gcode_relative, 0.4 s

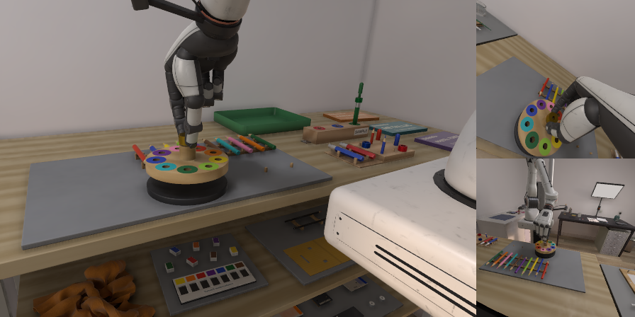R 460 247 116, 2 -1 -100, 99 -10 2, 10, tips 22 43 177, 23 87 179, 9 63 99, -14 59 89, -30 58 80. Base. Camera -51 464 273, 79 -50 -35, -52 -85 4

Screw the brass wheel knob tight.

G91 G1 X0.0 Y0.0 Z0.0 A0.0 B0.0 C0.0 S17.3
M100 (thumb) -4.3 -16.9 3.5
M100 (index) -1.4 16.9 3.6
